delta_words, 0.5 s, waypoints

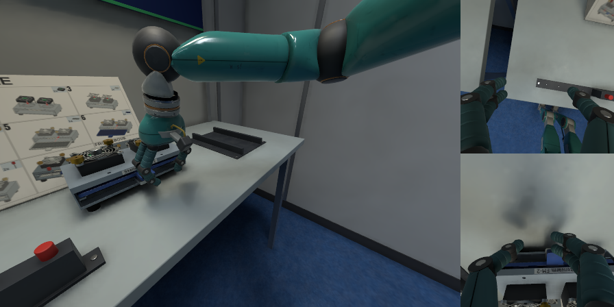R -152 192 312, -19 97 15, -63 0 -78, 43, tips 0 -31 145, 12 29 147, -12 30 147. L -427 54 -108, -23 96 16, 54 -1 84, 98, tips 0 58 146, 12 -57 147, -12 -57 146. Base. Head -40 25. Camera 250, 0 42 91, 100 0 0

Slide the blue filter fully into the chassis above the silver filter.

R left 17 away 15 open 1t500500500i500500500m500500500 L right 0 tipaway 0 open 1t500501500i500499500m500499500 B500499500
